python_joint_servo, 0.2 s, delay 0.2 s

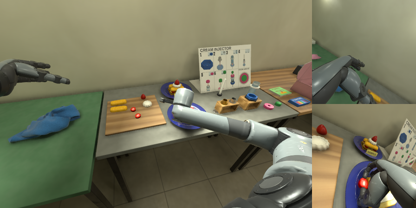R joints 18 68 -31 120 30 -84 89, 558 -346 8, 4 5 -100, 75 -66 0, 14, tips 17 24 107, 26 66 110, 6 44 73, -13 40 65. L joints 48 69 -12 121 -123 70 -75, 573 112 332, 49 -70 -52, -84 -55 -5, 96, tips 17 13 122, 29 -106 123, 6 -107 125, -18 -107 121. Torso joints 587. Base. Head -23 39. Camera 129 -34 503, 71 -31 -63, -40 -92 0
right.servo_j([0.319, 1.189, -0.534, 2.090, 0.526, -1.471, 1.550])
right.gripper.move(0.014)
right.move_thumb(0.017, 0.024, 0.107)
right.move_index(0.026, 0.066, 0.110)
right.move_middle(0.006, 0.044, 0.073)
right.move_ring(-0.013, 0.040, 0.065)
left.servo_j([0.835, 1.208, -0.214, 2.106, -2.152, 1.221, -1.302])
left.gripper.move(0.096)
left.move_thumb(0.017, 0.013, 0.122)
left.move_index(0.029, -0.106, 0.123)
left.move_middle(0.006, -0.107, 0.125)
left.move_ring(-0.018, -0.107, 0.121)
torso.move(0.587)
base.move(0.000, 0.000, 0.000)
head.move(-0.406, 0.683)

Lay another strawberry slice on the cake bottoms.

right.servo_j([0.350, 1.225, -0.503, 2.120, 0.590, -1.510, 1.542])
right.gripper.move(0.012)
right.move_thumb(0.017, 0.025, 0.107)
right.move_index(0.026, 0.063, 0.109)
right.move_ring(-0.013, 0.040, 0.066)
